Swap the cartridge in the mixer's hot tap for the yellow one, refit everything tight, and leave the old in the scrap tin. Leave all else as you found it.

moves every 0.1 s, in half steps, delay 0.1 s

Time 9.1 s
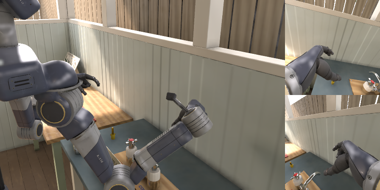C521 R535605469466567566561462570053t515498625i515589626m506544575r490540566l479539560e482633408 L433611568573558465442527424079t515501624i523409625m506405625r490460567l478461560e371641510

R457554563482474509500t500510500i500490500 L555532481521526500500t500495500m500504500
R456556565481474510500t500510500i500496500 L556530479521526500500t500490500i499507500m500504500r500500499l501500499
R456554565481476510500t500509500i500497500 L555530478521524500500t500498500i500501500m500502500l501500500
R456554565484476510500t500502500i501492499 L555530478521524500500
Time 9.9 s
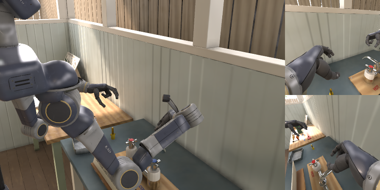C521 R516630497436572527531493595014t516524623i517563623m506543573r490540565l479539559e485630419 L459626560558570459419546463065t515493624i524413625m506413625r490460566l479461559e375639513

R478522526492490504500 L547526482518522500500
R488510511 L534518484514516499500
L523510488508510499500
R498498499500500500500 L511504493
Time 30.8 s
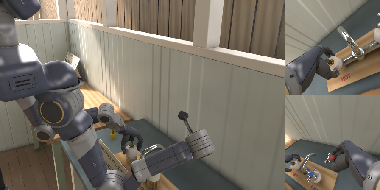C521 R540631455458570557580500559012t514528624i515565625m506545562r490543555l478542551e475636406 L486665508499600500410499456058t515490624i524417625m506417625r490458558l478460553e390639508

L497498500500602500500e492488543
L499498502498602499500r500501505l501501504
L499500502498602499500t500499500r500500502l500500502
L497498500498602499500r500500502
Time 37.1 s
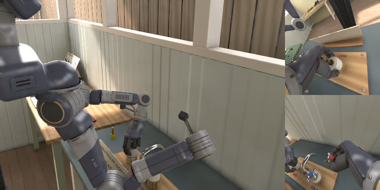C521 R540631455458570557580500559012t515528624i515564625m506545562r490543555l478542551e475636406 L486665508500600500542500591049t516485625i524421625m506422625r490460565l479461559e427605524

L496500499500500500500r500500497
Lt502471493i499516497m500515496r500500497l501500498
Lr500500497l500500498
Rt504537484i508462479 L494498500500486500500r500500497l500500498
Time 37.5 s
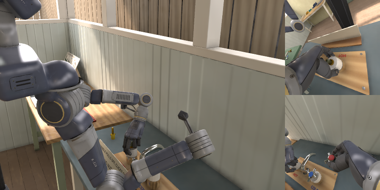C521 R540631456458570557580500559012t515528624i515564625m506545562r490543555l478542551e475636406 L487665508500600500544500590045t516483624i524423625m506423625r490460561l479461556e427604524

L494500500500460500500l500500498
L494500500501434498500r500499497l500499498e437546538
L494500500501414498500
L494500500498404499500
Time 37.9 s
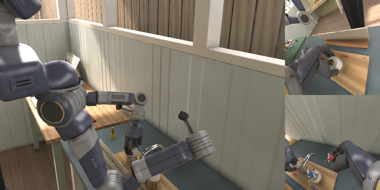C521 R540631455458570557580500559012t515528624i515564625m506545562r490543555l478542551e475636406 L486665508500600501517499599045t515483624i525424625m506423625r490460558l479460553e419610529

L496500502498400499500r499499499l500499498
L496500502500398500500
L496502502500400500500
L496502502501400498500t504471492i497515497r500498499
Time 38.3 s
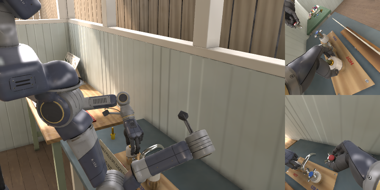C521 R540631455458570557580500559012t514528624i515564625m506545562r490543555l478542551e475636406 L486665508500600500445500584045t514483624i525424625m506423625r490458557l478459551e399626529

L496502502501400498500
L496502502500400500500
L496500502500400500500
L496500502503400500500
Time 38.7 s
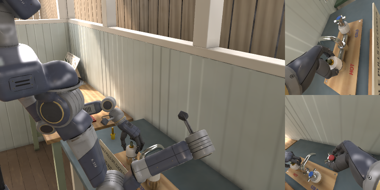C521 R540631455458570557580500559012t514528624i515564625m506545562r490543555l478542551e475636406 L486665508500600500403500523045t515483624i524423625m506423625r490457556l478459551e387636518

L496502502503400500500
L496502502502400501500
L496500502500400500500e555486494
L497500500501414498500
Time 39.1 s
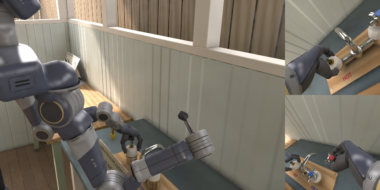C521 R540631455458570557580500559012t514528624i515564625m506545562r490543555l478542551e475636406 L486665508500600500414500449045t517482624i524422625m506423625r490457556l478459551e390638509

L497498500501440498500
L496494502500466500500
L496490502
L497480500500498500500
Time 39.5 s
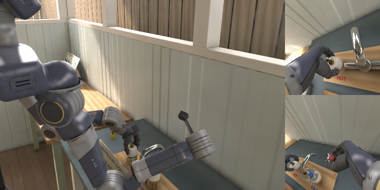C521 R540631455458570557580500559012t514528624i515564625m506545562r490543555l478542551e475636406 L486665508500600500447500415045t517483624i524423625m506423625r490457556l478459551e399635508

L497464500500500500500t500472493
L497466500
L497484500
L497494500
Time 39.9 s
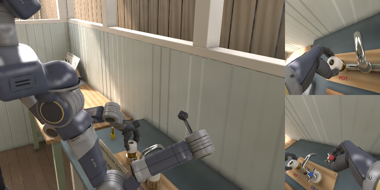C521 R540631455458570557580500560012t514528624i515564625m506545562r490543555l478542551e475636406 L486659508500600500448500414045t517483624i524423625m506423625r490457556l478459551e401634509

hold
hold
Lt499472493
hold
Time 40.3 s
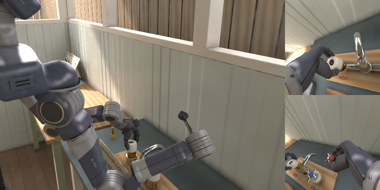C521 R540631455458570557580500559012t514528624i515564625m506545562r490543555l478542551e475636406 L486659508500600500448500415045t517483624i524423625m506423625r490457556l478459551e402634509

L499498502
hold
L497498500
hold
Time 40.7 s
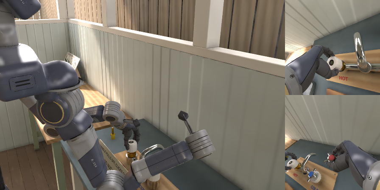C521 R540631455458570557580500559012t514528624i515564625m506545562r490543555l478542551e475636406 L486659508500600500448500415045t515483624i524423625m506423625r490457556l478459551e402634509

hold
L497482500500506500500
L497462500500516500500
L496444502500524500500
L498434506500530500500
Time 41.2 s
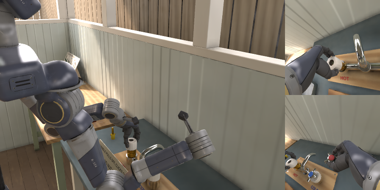C521 R540631455458570557580500559012t514528624i515564625m506545562r490543555l478542551e475636406 L487655508500600500443500418045t515483624i524423625m506423625r490457556l478459551e402634510

L501446527500532500500
L504468551500534500500
L509490573500534500500
L512504588500534500500e475494539
